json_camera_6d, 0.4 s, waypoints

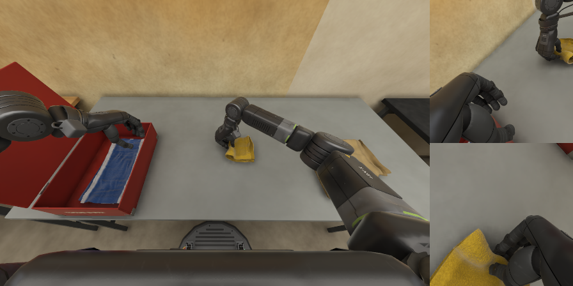R 68 15 700, 41 56 72, -91 22 34, 5, tips 15 29 125, 22 49 125, 4 49 126, -12 48 122, -27 49 109. L -256 -12 457, 19 59 79, -41 78 -48, 32, tips 15 -23 124, 21 -70 126, 4 -70 125, -13 -70 122, -28 -72 110. Base. Head 0 52. Camera 601, 0 -60 -80
{"right": {"position": [0.068, 0.015, 0.700], "rotation": [-0.032, 0.799, -0.601, -0.912, 0.223, 0.344], "gripper": 0.005, "thumb": [0.015, 0.029, 0.125], "index": [0.022, 0.049, 0.125], "middle": [0.004, 0.049, 0.126], "ring": [-0.012, 0.048, 0.122], "little": [-0.027, 0.049, 0.109]}, "left": {"position": [-0.256, -0.012, 0.457], "rotation": [0.892, 0.229, -0.390, -0.409, 0.777, -0.478], "gripper": 0.032, "thumb": [0.015, -0.023, 0.124], "index": [0.021, -0.070, 0.126], "middle": [0.004, -0.070, 0.125], "ring": [-0.013, -0.070, 0.122], "little": [-0.028, -0.072, 0.110]}, "base": [0.000, 0.000, 0.000], "head": [0.001, 0.899]}

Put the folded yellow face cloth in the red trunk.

{"right": {"position": [0.119, -0.063, 0.572], "rotation": [-0.225, 0.780, -0.584, -0.895, 0.071, 0.440], "gripper": 0.001, "thumb": [0.021, 0.075, 0.102], "index": [0.018, 0.025, 0.112], "middle": [0.006, 0.036, 0.118], "ring": [-0.012, 0.047, 0.121], "little": [-0.027, 0.049, 0.109]}, "left": {"position": [-0.256, -0.012, 0.457], "rotation": [0.892, 0.229, -0.391, -0.409, 0.777, -0.478], "gripper": 0.032, "thumb": [0.015, -0.023, 0.124], "index": [0.021, -0.070, 0.126], "middle": [0.004, -0.070, 0.125], "ring": [-0.013, -0.070, 0.122], "little": [-0.028, -0.072, 0.109]}, "base": [0.000, 0.000, 0.000], "head": [0.001, 0.898]}
